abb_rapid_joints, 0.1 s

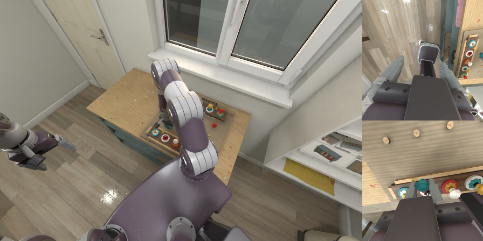R joints 19 45 27 100 -2 7 55, 388 -300 105, 0 0 -100, -95 -30 0, 34. L joints -2 7 14 103 0 56 2, 414 177 412, 0 0 -100, 0 -100 0, 94. Torso joints 822. Base. Head -43 57. Camera -7 -47 905, 40 -37 -84, -68 -73 0
T_ROB_R: MoveAbsJ [18.6,45.2,27.1,100.1,-1.6,7.3,55.2], vmax, fine, tool0;
T_ROB_R: g_MoveTo 33.7;
T_ROB_L: MoveAbsJ [-1.9,7.1,14.1,102.6,0.0,56.2,1.9], vmax, fine, tool0;
T_ROB_L: g_MoveTo 94.0;
Set_torso [822.5];
Set_base [0.0,0.0,0.0];
Set_head [-42.7,57.3];

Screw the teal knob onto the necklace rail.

T_ROB_R: MoveAbsJ [17.6,44.1,28.0,101.7,-0.7,6.2,55.3], vmax, fine, tool0;
T_ROB_R: g_MoveTo 27.7;
